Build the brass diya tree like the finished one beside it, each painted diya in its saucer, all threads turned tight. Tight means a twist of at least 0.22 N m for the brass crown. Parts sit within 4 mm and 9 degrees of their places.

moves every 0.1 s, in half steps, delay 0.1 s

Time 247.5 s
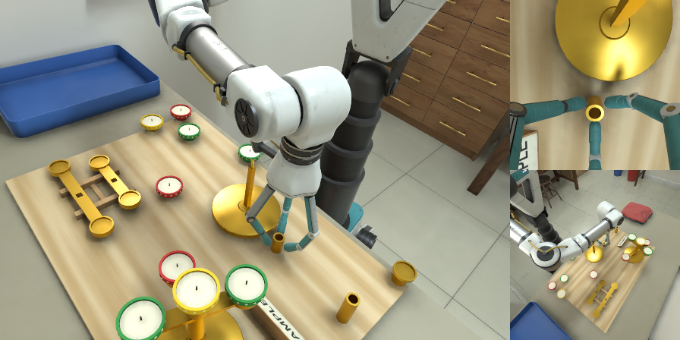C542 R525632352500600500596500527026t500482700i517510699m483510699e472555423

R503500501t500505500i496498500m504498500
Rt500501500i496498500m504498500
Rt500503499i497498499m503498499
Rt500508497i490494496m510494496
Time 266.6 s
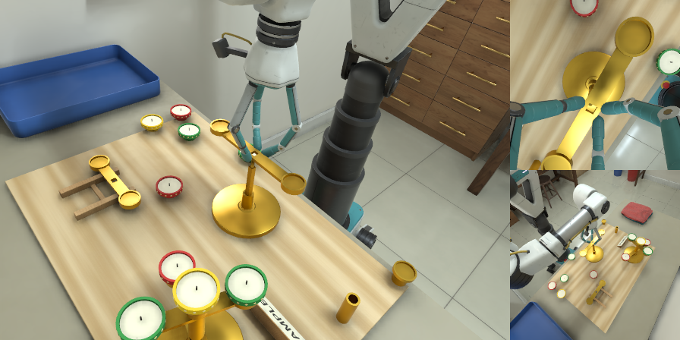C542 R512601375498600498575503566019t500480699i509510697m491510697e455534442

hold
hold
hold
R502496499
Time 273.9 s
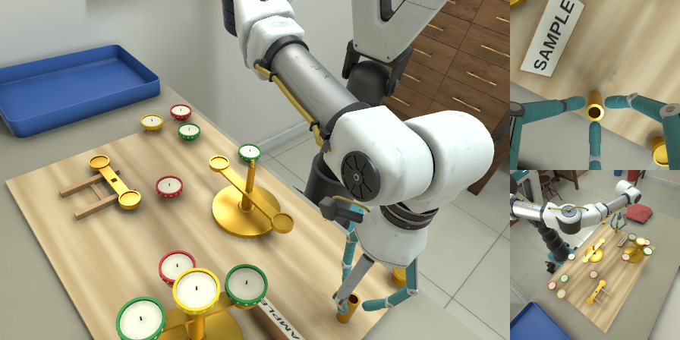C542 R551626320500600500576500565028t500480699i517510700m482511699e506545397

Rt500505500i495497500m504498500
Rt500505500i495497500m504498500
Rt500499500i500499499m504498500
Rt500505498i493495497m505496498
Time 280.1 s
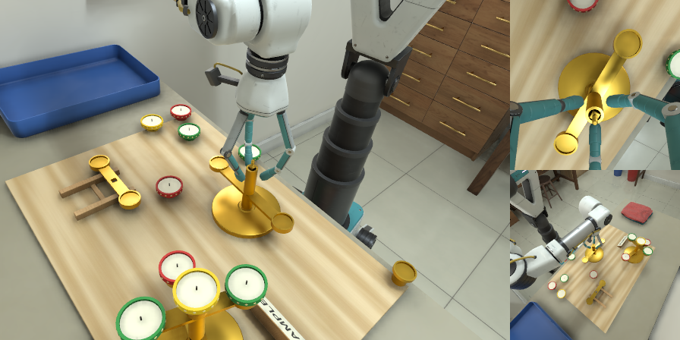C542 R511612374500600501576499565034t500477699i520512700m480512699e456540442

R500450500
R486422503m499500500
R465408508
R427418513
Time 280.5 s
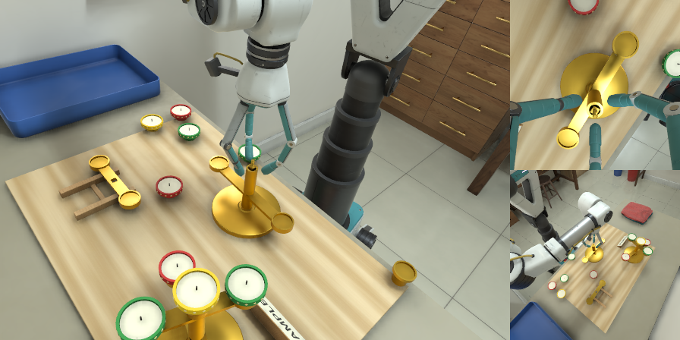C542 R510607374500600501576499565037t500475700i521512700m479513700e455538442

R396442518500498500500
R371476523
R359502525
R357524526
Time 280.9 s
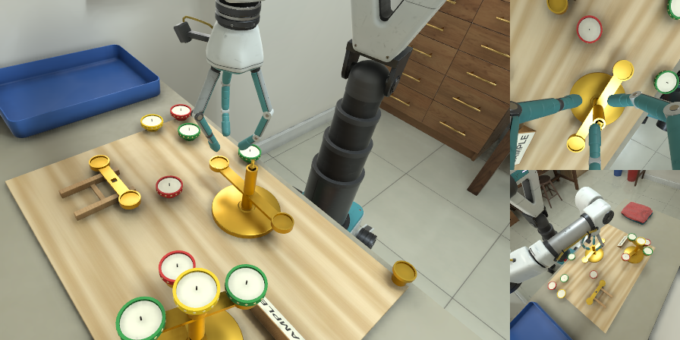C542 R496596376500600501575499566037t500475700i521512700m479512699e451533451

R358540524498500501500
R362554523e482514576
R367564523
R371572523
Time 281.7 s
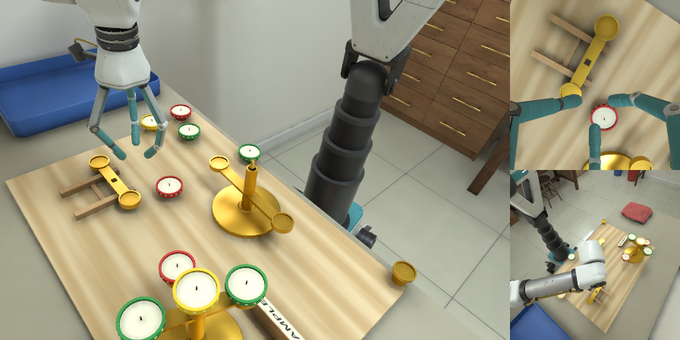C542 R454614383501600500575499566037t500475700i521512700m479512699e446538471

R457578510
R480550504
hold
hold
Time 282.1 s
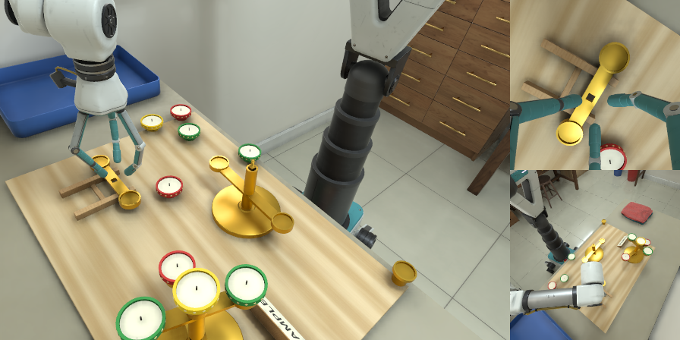C542 R445627385501600500575499566037t500475700i521512700m479512699e447543473

hold
hold
hold
R504510500
R504520500
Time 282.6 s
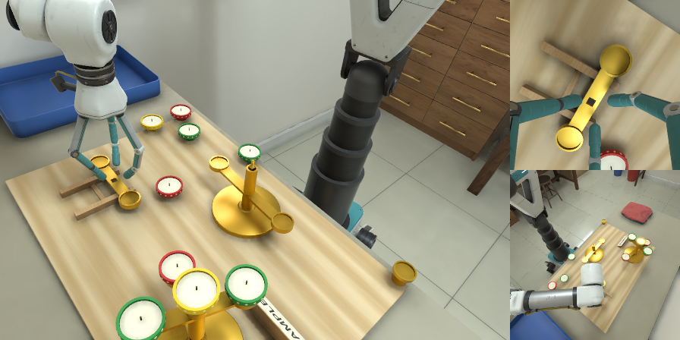C542 R444629385500600500575500566037t500475700i521512700m479512699e447543473

R504530500
R503532501t500504500i497499500m502499501
R503526501t500506500i496497500m504498501
R503516501t500506500i496497500m504498500
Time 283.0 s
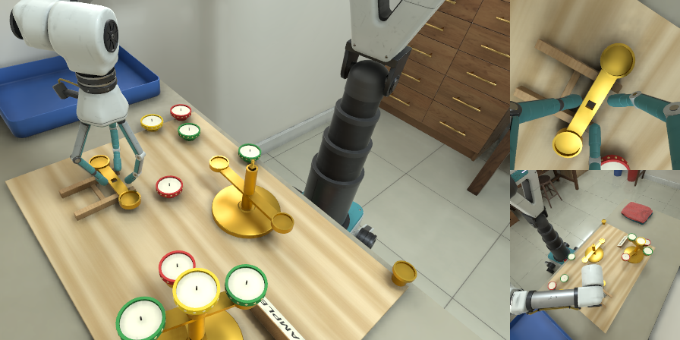C542 R445633385500600500575500566036t500476700i521512700m479512699e447545473

R503508501t500503499i499499499m502499499
Rt500506498i495497498m506496498
Rt500510496i490493496m510493496
R503500501t500512496i488492496m512492496
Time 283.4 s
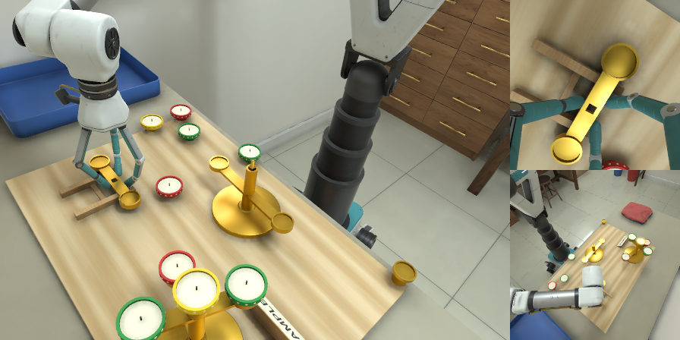C542 R444635385500600500575500566029t500479700i517511699m483511699e447546473

Rt500512496i491492497m508492497
Ri495492498m504492498
Rt500511497i498492498m502492498
Ri498491498m501491498
R503494501500498500500
R504476500500492500500
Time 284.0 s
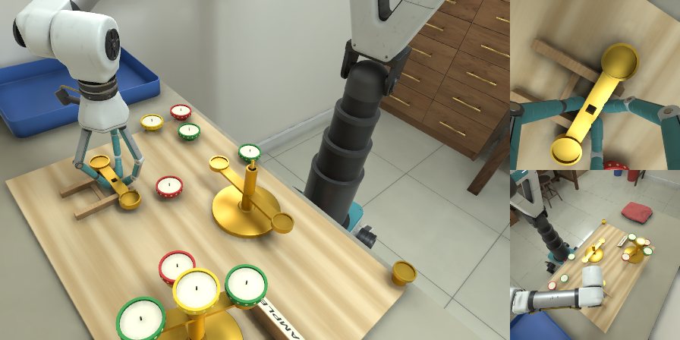C542 R445635385500600500575500566021t500479699i511509698m488509698e447546472

R507456501498482501500i499491498
R520434498498470501500
R534424495498460501500i499490498m500491498
R551420493500452500500i493494497m507494497
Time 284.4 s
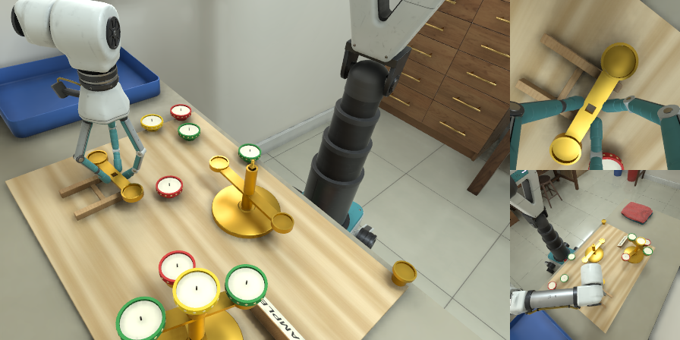C542 R446629385500600500568500573021t500479699i512509698m488509698e447544473

R561426491500448500500
R569430489499446498500
R574438489499448498500e498474488
R578442489499448498500
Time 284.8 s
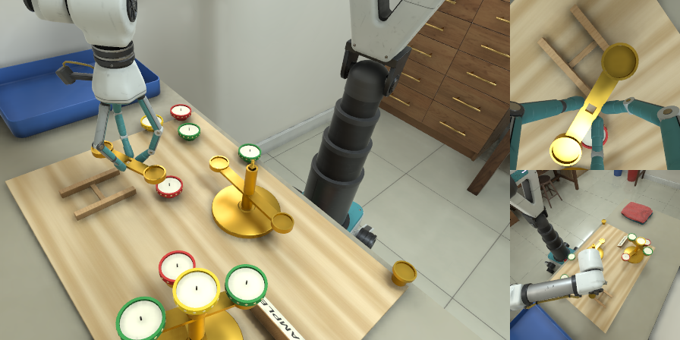C542 R455619383500600499545501589019t500479699i510509697m490509697e446540473

R581446490500448500500
R583450489500448500500
R584454490500448500500i496493498m503493498
R586456489497448499500
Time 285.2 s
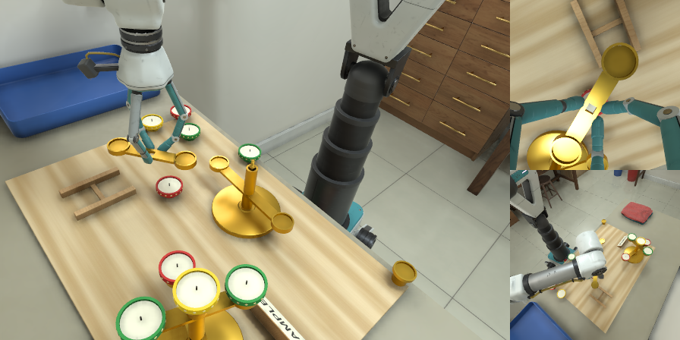C542 R467611381501600499519501598019t500479699i509509697m491509697e446537469

R587458488497446499500
R587460488497446499500
R587460488500446500500
R589464488500448500500m505494498
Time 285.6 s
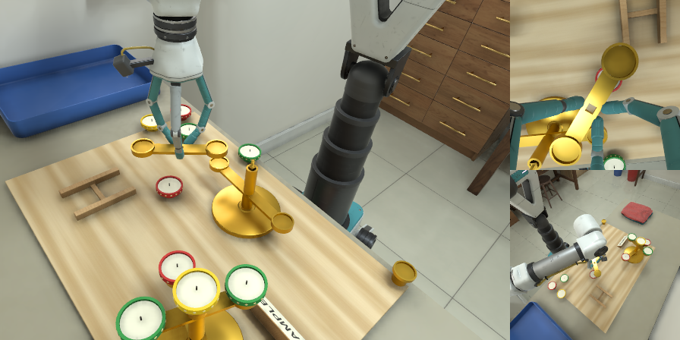C542 R480605379501600498490502599019t500479699i509509697m490509697e447535464

R589466488500448500500
R592470488497448499500
R592474488497448499500
R592482488497448499500
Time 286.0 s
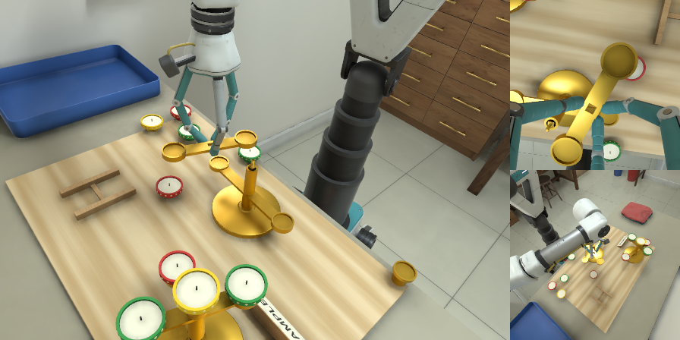C542 R493600377502600498463503593019t500479699i509509697m491510697e449533457

R590490489498450501500
R579504491498456501500i495494498m503493498
R564516492500464500500
R541518496500476500500
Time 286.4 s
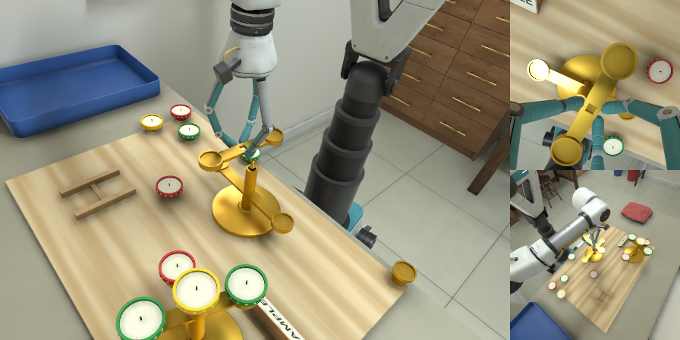C542 R506599375502600498440503580019t500479699i509509697m491509697e452533449

hold
hold
Ri497493498m503493498
hold
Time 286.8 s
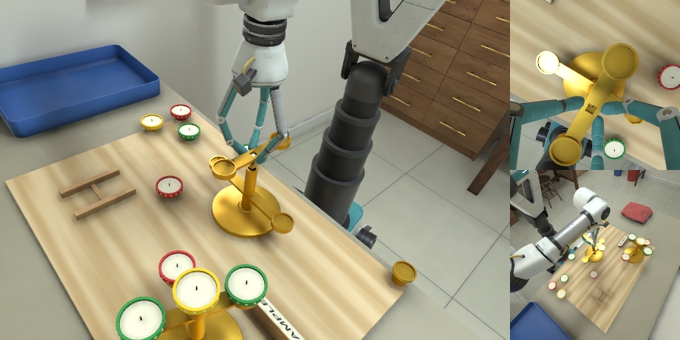C542 R510602375502600498434503575018t500479699i509509697m491509697e453535446

hold
R504504500498500501500
R504512500496500502500
R505520502495500503500
R504522503495500503500
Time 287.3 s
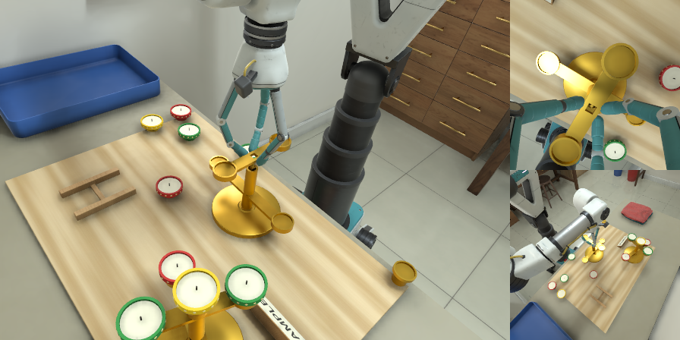C542 R510603375502600497434504575018t500479699i509509697m491509697e453535446

R504520503
R503518501
R502516499
R503514501e498502505
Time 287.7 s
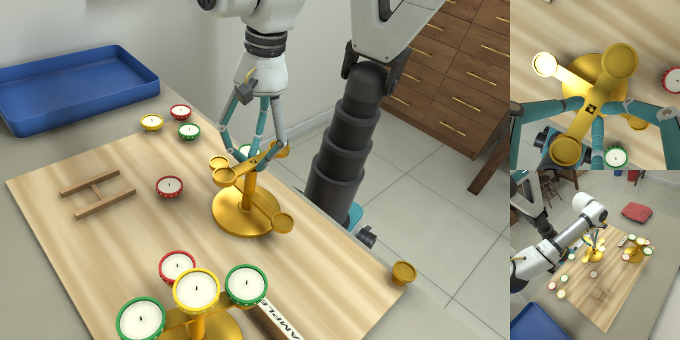C542 R510607375501600495434504575018t500479699i509509697m491509697e453537447

R503508501
hold
hold
hold
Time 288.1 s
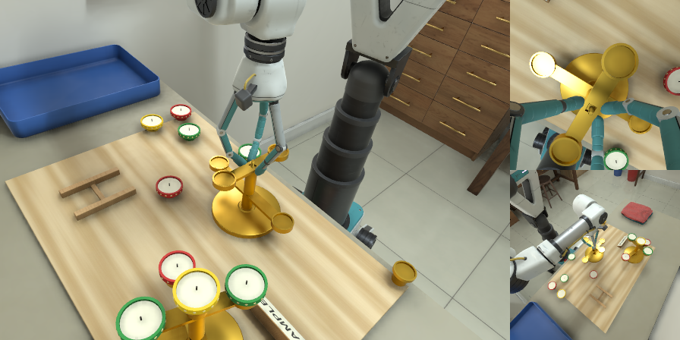C542 R510609375501600495434504575018t500479699i509509697m491509697e453537447

hold
R503498501499500503500t500506498i498497499m502497499
Rt500501500i499500500m500500501
Rt500499500i501500500m499500500
Rt500498500i502501500m498501500
Rt500498500i503501500
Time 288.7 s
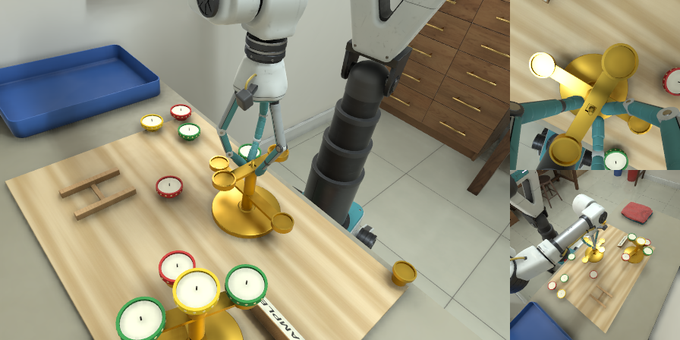C542 R510609375500600495434504575020t500478700i509510697m491510698e453537446

Rt500498500i503501500m497501500
Rt500497500i503501500m497501500
Rt500499500i507502501m493502501
R503494501500498500500i508501502m492501502
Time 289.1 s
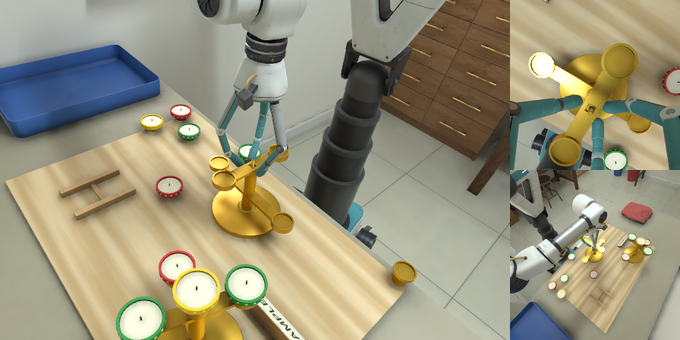C542 R510609375500600495434504575026t500475700i512512697m488511697e453537446

R503476501500492500500t500495500i512504502m488504502
R506456499500484500500t500494500i510503501m490504501
R529446486501472502500
R558446473501462502500t500498500
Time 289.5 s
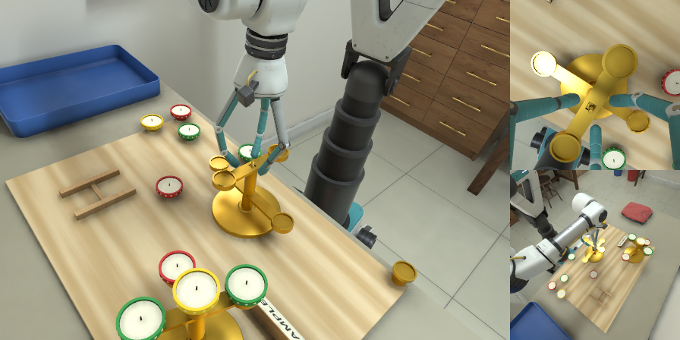C542 R510606375500600495431504573045t500470700i524515699m476515699e453536446

R588456456502454504500
R606464448504450503500i501500500
R615474444502448504500
R620480441501448502500
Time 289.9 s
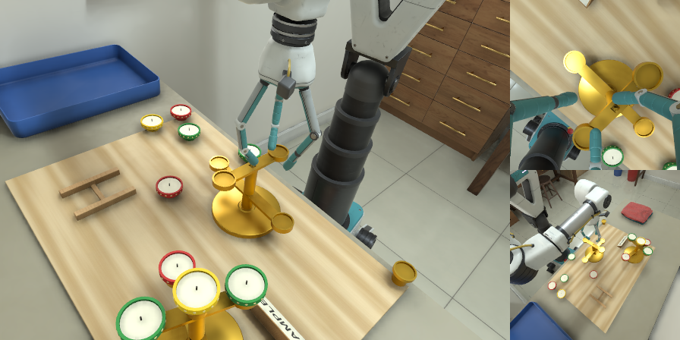C542 R520599370500600496417502556050t500468700i527516699m473516699e458532435

R621488442501448502500
R621492442501450502500
R621500442501450502500
R620506441501450502500
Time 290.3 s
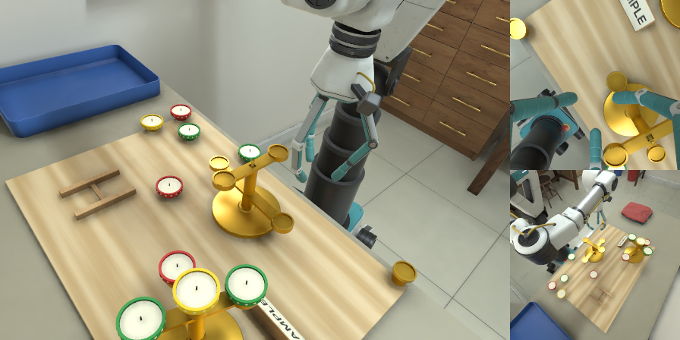C542 R538597360500600497405501531050t500468700i527516699m473516699e471530419

R619514442503448501500
R619520442502448499500
R616532445500448500500
R612544447500450500500
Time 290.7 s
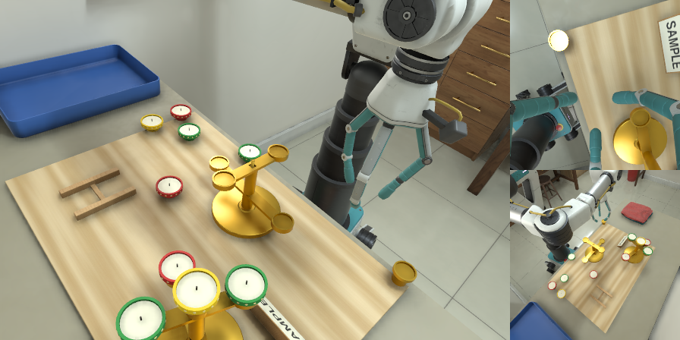C542 R556599351500600499400500503050t500468700i527516699m473516699e486531406

R605560449500450500500
R596576454500450500500
R577592462500448500500
R560602472500450500500
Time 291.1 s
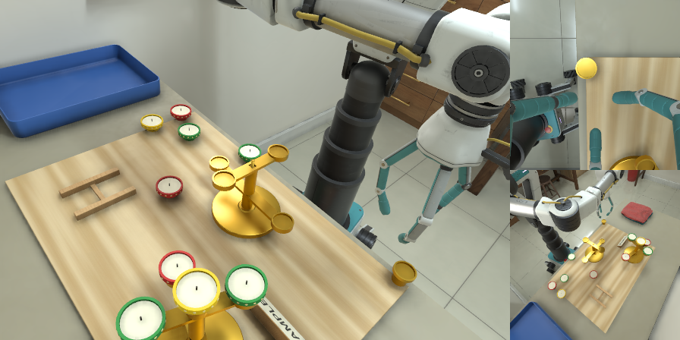C542 R573607343500600500403500476050t500468700i527516699m473516699e502534397

R540596482500456500500
R524582489500466500500
R511554496500478500500
hold
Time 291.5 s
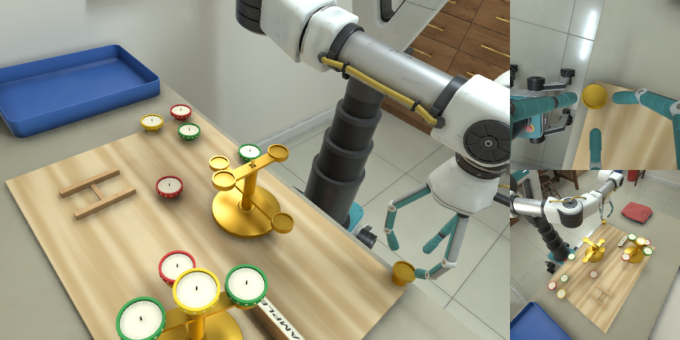C542 R580622339500600501412500453050t500468700i527516699m473516699e511542394

hold
hold
R501500502
hold
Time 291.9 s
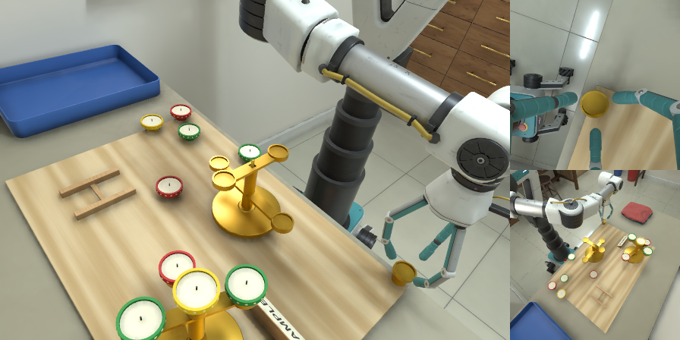C542 R581626339500600501414500449050t500468700i527516699m473516699e512544394

hold
hold
hold
R499498503
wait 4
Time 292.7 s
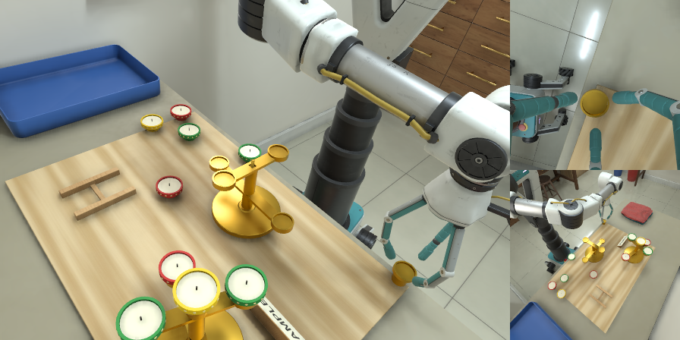C542 R581626339500600501414500449050t500468700i527516699m473516699e512544395

R503510501
R503520501
R504530503
R502530504t500503500i498499500m502498500
R502526504t500505500i493496500m507495500
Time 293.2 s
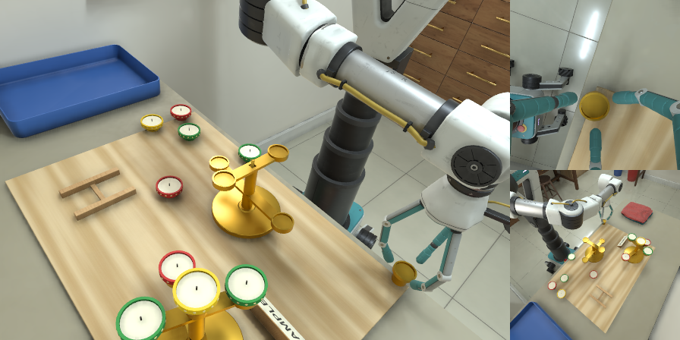C542 R581629339500600501414500449050t500468700i527516699m473516699e512545395

R501518502t500505500i496498500m504497500
Rt500505500i496498500m504498500
Rt500505500i496498500m499500500
Rt500506498i492496498m508495498
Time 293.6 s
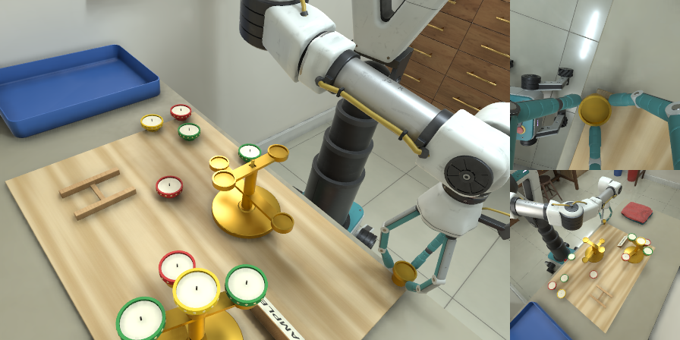C542 R581632339500600501414500449039t500474700i523513699m478513699e513547395

Rt500511496i484491495m517490495
Rt500514495i481489493m521488493
hold
Ri481489493
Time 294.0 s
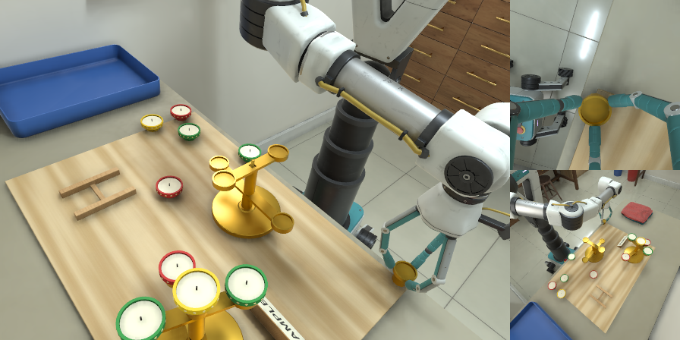C542 R581632339500600501414500449035t500476698i521512699m479512699e513547395

Rt500514496
R498496501500498500500i480488493m520489493
R491482505500492500500t500515496m521489493
R481462511500484500500
R460446522499472498500i479488493m522488492
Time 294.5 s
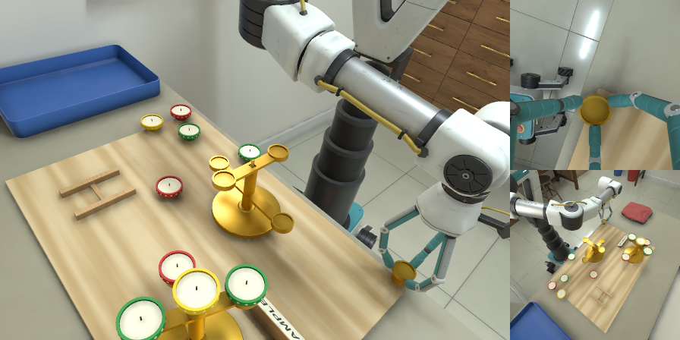C542 R580630339500600501416500446035t500477698i521512699m480512699e511546395

R440436533499460498500
R426436541500452500500
R418434543500450500500
R415438545501450502500
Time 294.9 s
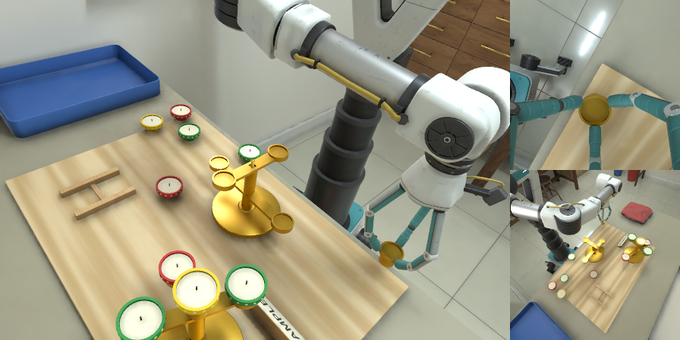C542 R571622344500600500428500431035t500476698i521512699m480512699e503541398

R413440546500450500500
R411442546501448502500
R411442546502448499500
R411444546503448501500
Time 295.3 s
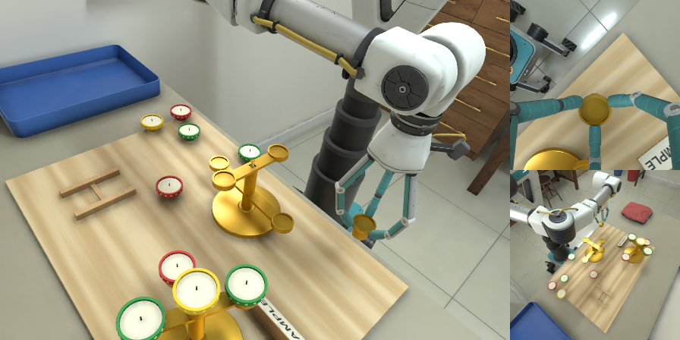C542 R557613351500600500449500414035t500476698i521512699m480512699e489536404

R410446545501450502500
R411448546501450502500
R410450545501450502500
R411450546502448499500
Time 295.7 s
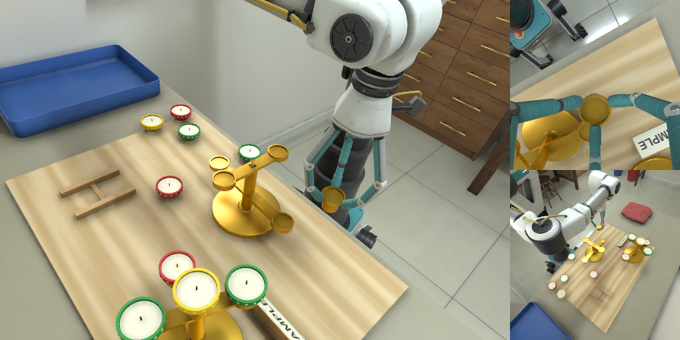C542 R543605358500600500474500403035t500476698i521512699m480512699e476530414

R411452546502448499500
R409454546500448500500
R407458547501450502500
R408462548501450502500
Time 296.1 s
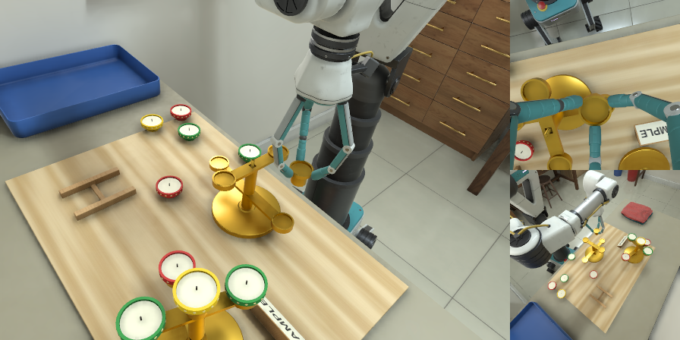C542 R529598365501600500502500400035t500476698i521512699m480512699e466527425

R410470547501450502500
R420486542501456502500
R438504532501464502500
R461510521i479487492
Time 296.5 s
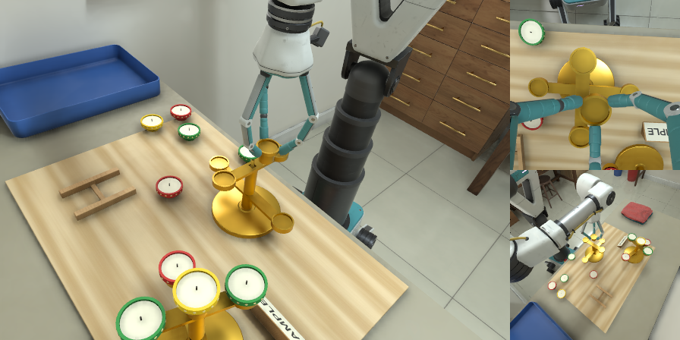C542 R515594372500600500527500404035t500476698i521512699m480512699e457525438

hold
hold
hold
hold
hold
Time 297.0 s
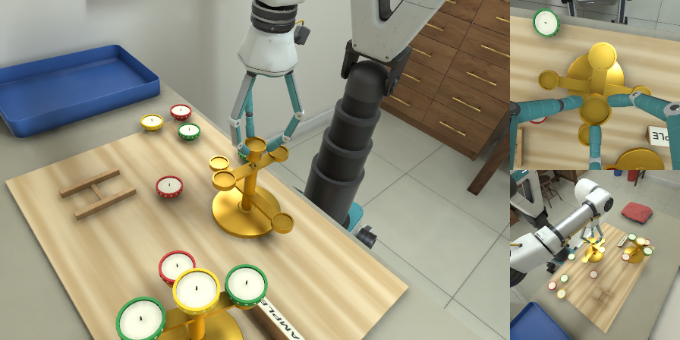C542 R511596374500600500534500406035t500476698i521512699m480512699e455526442

hold
R504496498
hold
hold
R504496500
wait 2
R503506501
R504514503497498499500
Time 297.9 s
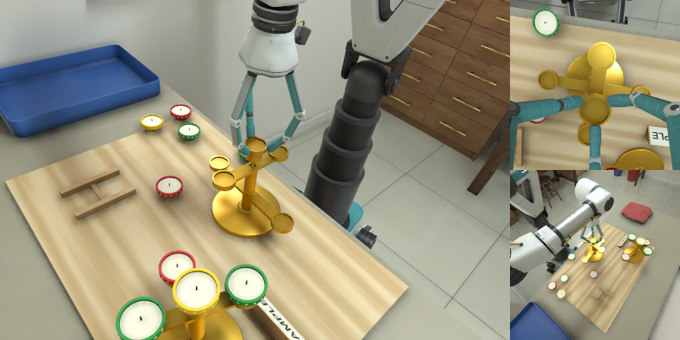C542 R511596374500600500534500406035t500476698i521512699m480512699e455525442

R504520503
R504520503
R503514501500500500500
R504508500503508501500
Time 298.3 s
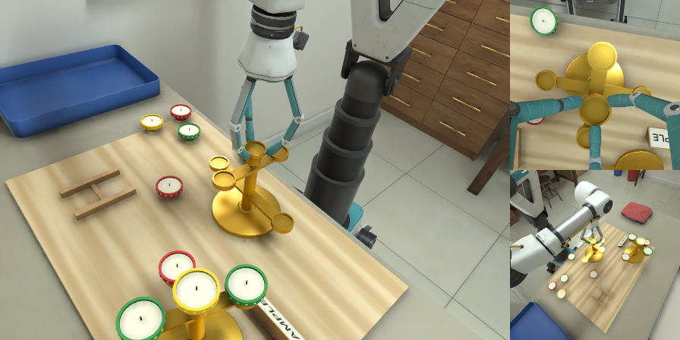C542 R511599374500600499535499406035t500476698i521512699m480512699e454527442

R504502500503544501500
R504498500502586499500
R504498500500618500500
R503498501500636500500
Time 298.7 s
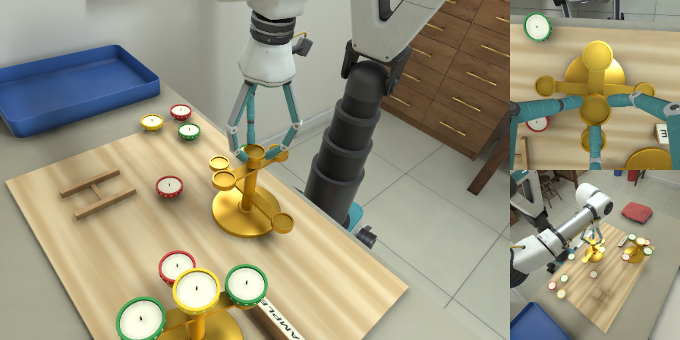C542 R511600374500600500518500402035t500476698i521511699m480512699e455528442

R503498501500642500500
R504498500500644500500e499500503
R503498501500644500500
R504498500500646500500i478489492m522486491
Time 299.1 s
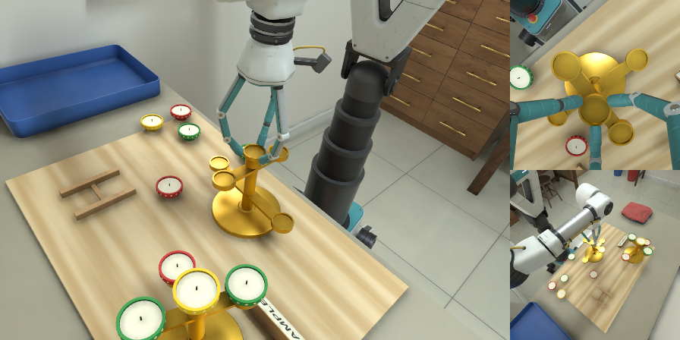C542 R511600374500600500447500415035t500476698i521511699m480512699e455528442

R504498500500646500500
R504498500500646500500
R504498500500646500500e495500507
R503498501500646500500
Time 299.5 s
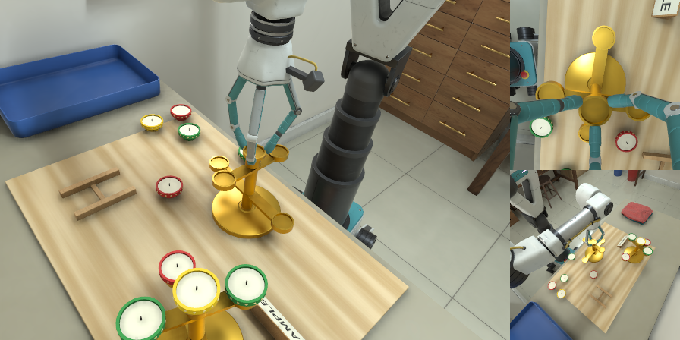C542 R511600374500600500403500476034t500476698i520512699m480512699e455528442

R503498501500646500500
R504498500500644500500
R504498500500644500500
R504498500500644500500
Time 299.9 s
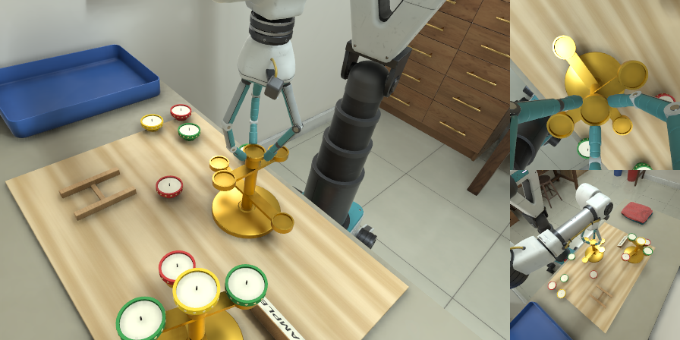C542 R511600374500600500419500559034t500476698i521512699m480512699e455529442

R504498500500646500500
R503498501500646500500e498498505
R503498501500646500500
R503498501501646502500
